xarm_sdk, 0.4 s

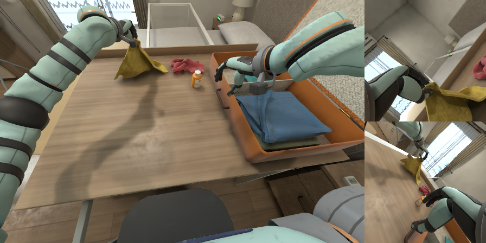R 444 -190 183, 16 6 -98, 92 34 18, 48, tips 12 9 104, 18 69 105, 3 70 105. L 760 98 182, 49 -13 -86, -84 22 -50, 3, tips 14 -34 103, 18 -50 105, 3 -49 104. Base. Head -9 46. Camera 170 -13 430, 54 -10 -84, -15 -99 3
right.set_servo_cartesian([443.8, -190.3, 183.2, 169.9, -0.1, 110.0])
right.set_gripper_position(503)
right.move_thumb(12.5, 9.1, 104.3)
right.move_index(18.0, 69.3, 104.9)
right.move_middle(3.4, 69.5, 105.3)
left.set_servo_cartesian([759.9, 97.8, 182.0, -149.7, -0.1, -104.8])
left.set_gripper_position(28)
left.move_thumb(13.8, -34.0, 102.6)
left.move_index(17.8, -49.6, 104.6)
left.move_middle(3.3, -48.9, 104.3)
base.move(0.0, 0.0, 0.0)
head.move(-8.6, 45.7)

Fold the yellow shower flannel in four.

right.set_servo_cartesian([443.6, -190.3, 183.3, 169.8, -0.1, 110.0])
right.set_gripper_position(506)
right.move_thumb(12.5, 8.8, 104.3)
right.move_index(17.9, 68.8, 104.9)
right.move_middle(3.4, 69.7, 105.4)
left.set_servo_cartesian([740.4, 112.4, 260.5, -152.5, -0.1, -104.8])
left.set_gripper_position(0)
left.move_thumb(14.5, -44.4, 98.4)
left.move_index(17.2, -41.1, 101.6)
left.move_middle(3.5, -46.1, 103.1)
base.move(-0.1, 0.0, 0.0)
